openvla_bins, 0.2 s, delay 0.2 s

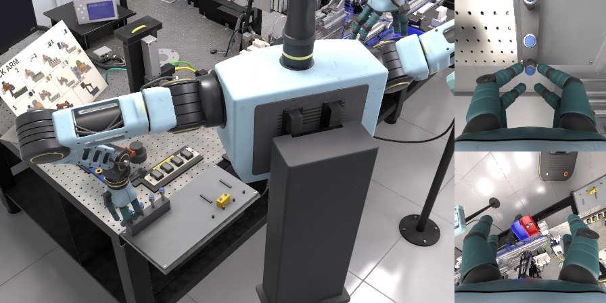R 399 -305 1365, 0 75 66, -95 20 -22, 112, tips 19 -66 131, 19 66 131, -19 66 131, -19 -66 131. L -285 181 1445, 1 75 67, 73 45 -51, 20, tips 19 18 131, 19 -18 131, -19 -14 130, -19 15 130. Base. Camera 1180, 0 -75 -67

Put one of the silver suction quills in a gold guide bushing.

128 128 128 128 128 128 255 128 128 128 128 128 128 128 128 128 128 128 128 128 128 127 128 128 128 50 128 129 128 128 128 128 128 127 129 128 129 129 128 128 128
